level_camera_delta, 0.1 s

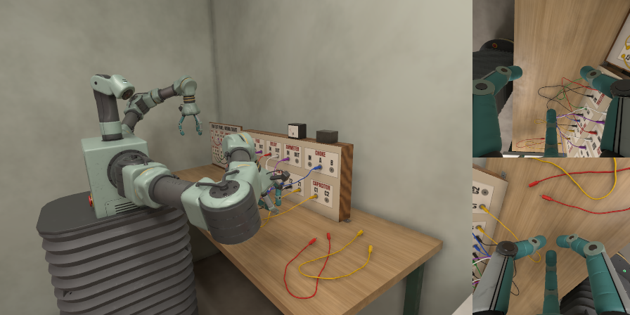R 96 350 760, 42 87 26, -74 50 -46, 18, tips 0 -17 147, 15 9 146, -15 8 147. L -236 180 1365, 2 100 6, 28 -6 96, 94, tips 0 55 146, 48 -28 147, -48 -27 147. Base. Camera 1330, -1 24 97, 100 6 0

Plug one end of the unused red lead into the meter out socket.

R504504499501499499501t500500500i500500500m499500500 L500499498500500500501t500499500i500500500m500500500
